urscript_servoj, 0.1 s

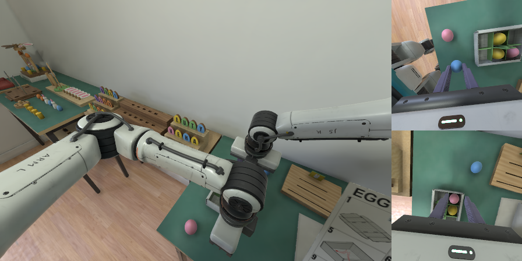R joints 106 20 -123 97 -88 63 96, 494 -107 94, 16 -7 -98, -37 -93 0, 50. L joints 79 6 -94 111 77 -89 -5, 293 -38 86, 0 0 -100, 93 -36 0, 35. Torso joints 390. Base. Camera 153 17 569, 75 14 -65, 19 -98 0
servoj([1.8456, 0.3542, -2.1431, 1.6900, -1.5412, 1.0930, 1.6755]) # right
rq_move(155) # right
servoj([1.3723, 0.1112, -1.6405, 1.9445, 1.3503, -1.5600, -0.0926]) # left
rq_move(186) # left
set_torso([0.390])
set_base([0.000, 0.000, 0.0000])

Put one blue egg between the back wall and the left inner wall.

servoj([1.8133, 0.4259, -2.1163, 1.5453, -1.4402, 1.1248, 1.4262]) # right
servoj([1.4394, 0.1177, -1.5549, 1.8919, 1.4454, -1.6153, -0.1639]) # left
rq_move(190) # left
set_base([0.000, 0.000, 0.0005])
